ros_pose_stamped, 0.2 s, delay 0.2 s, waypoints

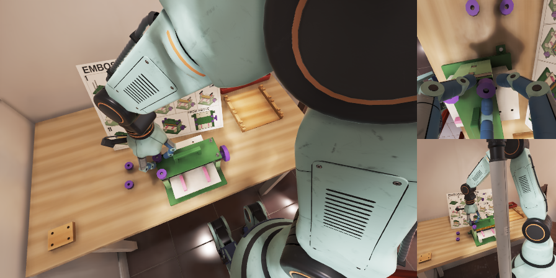R 314 237 128, 0 0 -100, 75 -66 0, 35, tips 0 -25 147, 22 12 147, -21 14 146. Base. Head -22 60. Camera 39 185 642, 46 -19 -87, -37 -93 0
pose: {position: {x: 0.3144, y: 0.2370, z: 0.1280}, orientation: {x: 0.911, y: 0.412, z: 0.002, w: 0.000}}
gripper: {position: 0.0346}
thumb: {thumb_x: 0.0000, thumb_y: -0.0254, thumb_z: 0.1467}
index: {index_x: 0.0222, index_y: 0.0116, index_z: 0.1467}
middle: {middle_x: -0.0215, middle_y: 0.0137, middle_z: 0.1465}
base: {forward: 0.0000, left: 0.0000, turn_left: 0.000}
head: {pan: -0.383, tilt: 1.048}

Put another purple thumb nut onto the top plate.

pose: {position: {x: 0.3144, y: 0.2370, z: 0.1310}, orientation: {x: 0.911, y: 0.413, z: 0.002, w: 0.001}}
gripper: {position: 0.0363}
thumb: {thumb_x: 0.0000, thumb_y: -0.0257, thumb_z: 0.1468}
index: {index_x: 0.0226, index_y: 0.0124, index_z: 0.1469}
middle: {middle_x: -0.0230, middle_y: 0.0138, middle_z: 0.1463}
base: {forward: 0.0000, left: -0.0001, turn_left: 0.000}
head: {pan: -0.382, tilt: 1.046}
